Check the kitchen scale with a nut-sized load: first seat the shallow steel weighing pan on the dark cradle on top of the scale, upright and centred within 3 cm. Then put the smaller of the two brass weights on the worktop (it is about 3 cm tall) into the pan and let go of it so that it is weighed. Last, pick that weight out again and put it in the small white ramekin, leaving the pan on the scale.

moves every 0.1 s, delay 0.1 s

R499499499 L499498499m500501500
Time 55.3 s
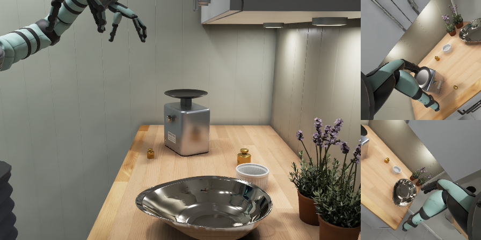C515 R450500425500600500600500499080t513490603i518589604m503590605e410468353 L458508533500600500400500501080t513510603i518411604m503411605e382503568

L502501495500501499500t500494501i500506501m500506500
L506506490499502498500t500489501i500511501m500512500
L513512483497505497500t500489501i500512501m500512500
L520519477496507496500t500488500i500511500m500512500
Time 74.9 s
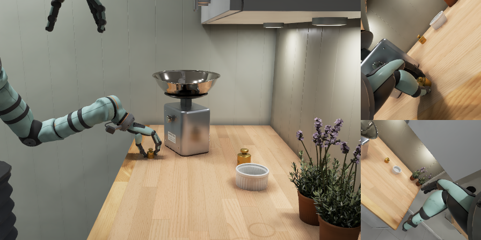C515 R450500425500600500600500499080t513490603i518589604m503590605e410468353 L475601529521598502403521492020t513477605i518444605m504445606e374586538

Lt500494498i499503499m500501499
Lt501488496i499507498m500503498
L499498500t501487496m500502498
Lm500503499
Li500507498m500504499
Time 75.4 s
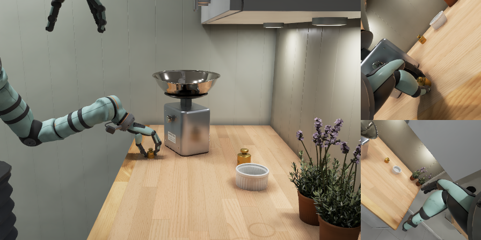C515 R450500425500600500600500499080t513490603i518589604m503590605e410468353 L475601529521598502403521492018t513476604i517444605m503445605e374586538

Lt501488497i500508498
hold
hold
L499489499500501500500t501487496m500504498
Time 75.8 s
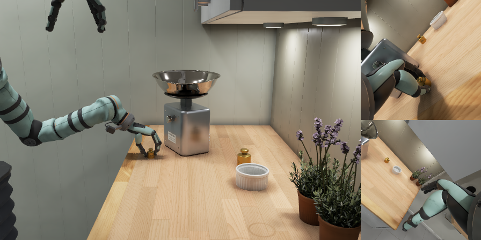C515 R450500425500600500600500499080t513490603i518589604m503590605e410468353 L475601529521598502403521492018t513476604i518444605m503446605e374586538

L499479499500502500500e507497502
L499468499500503500500t501486496i499509497
L498459500500504500500m501505498
L495452502500506500500t501485495i499510497
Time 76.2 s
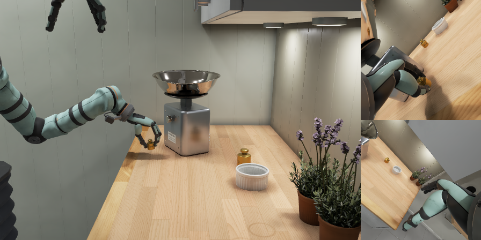C515 R450500425500600500600500499080t513490603i518589604m503590605e410468353 L474591529521598501402521495017t513475604i518445605m503446605e376584539

L493448503500508500500
L491447505500509500500
L489447506500509500500
L488447506500509501500e510469523
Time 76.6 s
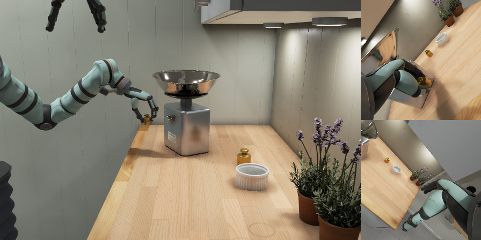C515 R450500426500600500600500499080t513490603i518589604m503590605e410468353 L472569531521598499403521507017t513475604i518445605m504446605e381575549

L488446506500509501500e510466522
L488447506500510500500e508464522
L488447507500510500500e507462520
L491448509500510500500e508461516
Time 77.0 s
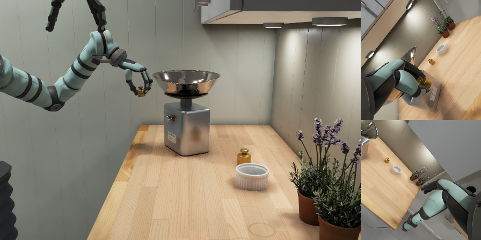C515 R450500426500600500600500499080t513490603i518589604m503590605e410468353 L467547534521598496405521521017t513475604i518445605m504446605e385560559

L496450510499510500500e510462512
L505459512499509500500e515469505
L516471515500509500500e521477498
L529484518500508500500e528485490
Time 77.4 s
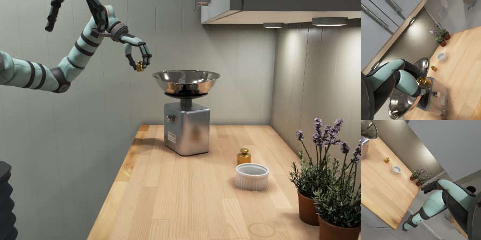C515 R449500426500600500600500499080t513490603i518589604m503590605e410468353 L467528540520598493409521535017t513475604i518445605m504446605e390545564

L538495520500507500500e533490484
L540505521501506499500
L538512520501504499500
L534519517501502499500
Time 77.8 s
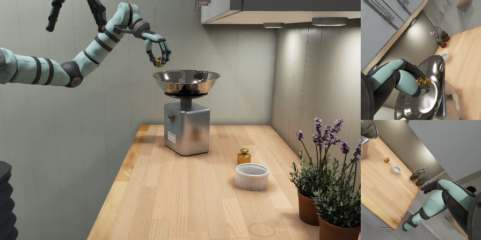C515 R450500426500600500600500499080t513490603i518589604m503590605e410468353 L484528549518598490413520545017t513475604i518445605m504446605e403539558

L528524514
L524526513
L521525512
L516520508
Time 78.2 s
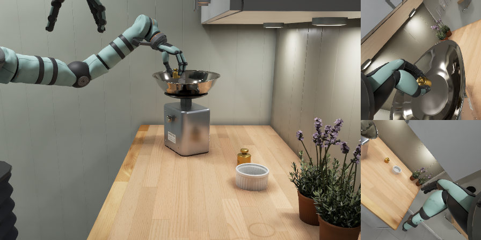C515 R450500425500600500600500499080t513490603i518589604m503590605e410468353 L497539556518598490414521546017t513475604i518445605m504446605e411538551

L511513505
L505506502
hold
hold
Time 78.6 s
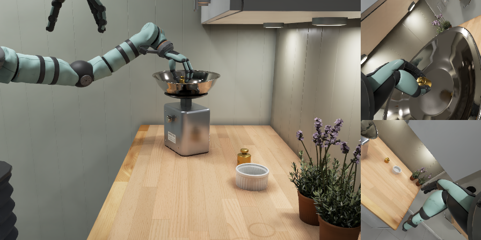C515 R450500426500600500600500499080t513490603i518589604m503590605e410468353 L501544558518598490414521546017t513475604i518445605m504446605e414537548

hold
hold
hold
L498498498t500485496
hold
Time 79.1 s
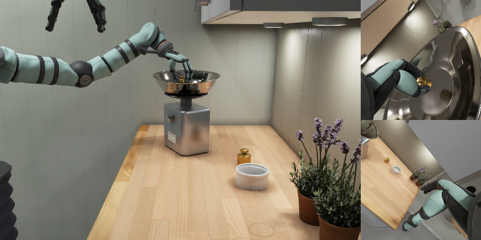C515 R450500426500600500600500499080t513490603i518589604m503590605e410468353 L501544558519598491413521546017t513475604i518445605m504446605e414537549

hold
hold
L499504498
L499511498
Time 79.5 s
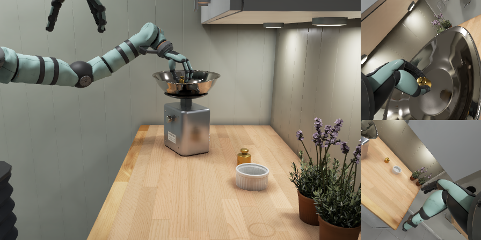C515 R450500426500600500600500499080t513490603i518589604m503590605e410468353 L501544558519598491413521546017t513475604i518445605m504446605e414537549

L499513498
L500511498
L499506498
hold
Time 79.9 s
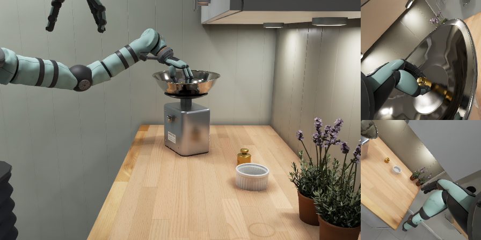C515 R450500426500600500600500499080t513490603i518589604m503590605e410468353 L501550558518598491413521546017t513475605i518445605m504446605e413541548

hold
hold
L499498499
Lt501489497i500508498m500504499
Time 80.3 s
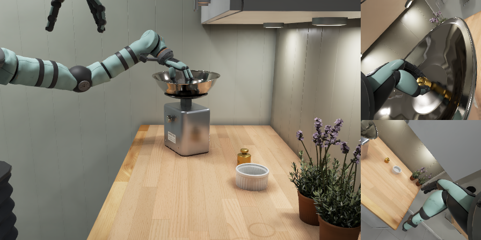C515 R450500425500600500600500499080t513490603i518589604m503590605e410468353 L501551558519598491413521546017t512475604i518445605m504446605e413541548

Lt500496499i500503499m500501500
Lt500501500i500499500m500499500
Lt500501500m500499500
Lt500502500i500498500m500498500
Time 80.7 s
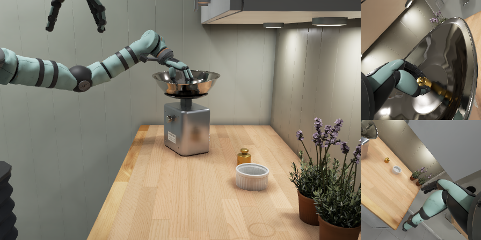C515 R450500425500600500600500499080t513490603i518589604m503590605e410468353 L501551558519598491413521546019t512476605i518444605m504445605e413541548

Lt500502500i500498500m500498500
Lt500507500i500494500m500494500
Lt500509500i500491500m500491500
Li500493500
